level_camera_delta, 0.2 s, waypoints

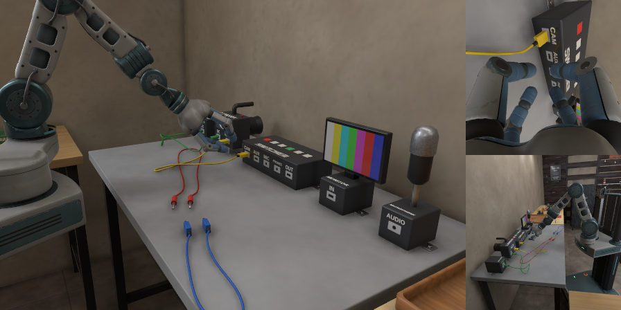R -20 292 1024, 74 66 16, 61 -54 -57, 35, tips 0 -27 158, 27 0 157, 0 27 157, -27 0 157. Base. Camera 391, 0 31 95, 100 0 0

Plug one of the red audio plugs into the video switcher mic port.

R480494477500530499501i500500500m500500500r500500500 B500500500
